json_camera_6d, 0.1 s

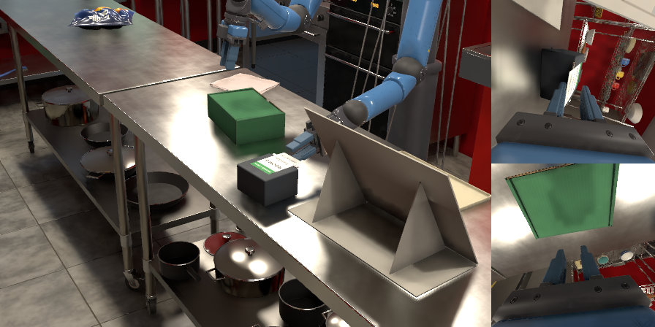R -55 -302 1991, -19 91 36, 40 40 -82, 30. L 126 -27 1725, -77 49 -40, -22 -79 -57, 29. Base. Camera 1801, 0 -90 -44
{"right": {"position": [-0.055, -0.302, 1.991], "rotation": [0.896, 0.010, 0.444, 0.402, 0.404, -0.822], "gripper": 0.030}, "left": {"position": [0.126, -0.027, 1.725], "rotation": [0.598, 0.352, -0.720, -0.216, -0.795, -0.568], "gripper": 0.029}, "base": [0.000, 0.000, 0.000]}

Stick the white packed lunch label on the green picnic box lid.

{"right": {"position": [-0.054, -0.302, 1.991], "rotation": [0.896, 0.011, 0.444, 0.402, 0.404, -0.822], "gripper": 0.030}, "left": {"position": [0.127, -0.028, 1.725], "rotation": [0.598, 0.352, -0.720, -0.215, -0.795, -0.568], "gripper": 0.000}, "base": [0.000, 0.000, 0.000]}
